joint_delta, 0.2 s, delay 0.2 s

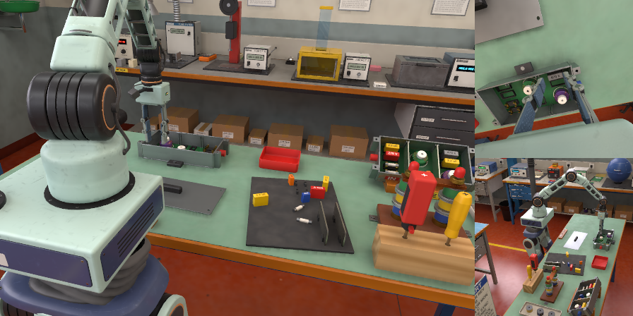R joints -15 48 1 88 -1 45 16, 568 148 80, -1 0 -100, 1 100 0, 46. Torso joints 445. Base. Camera -426 -371 555, 87 20 -45, 24 -97 3

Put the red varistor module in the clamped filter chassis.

R562415500562497522432508 B500500500
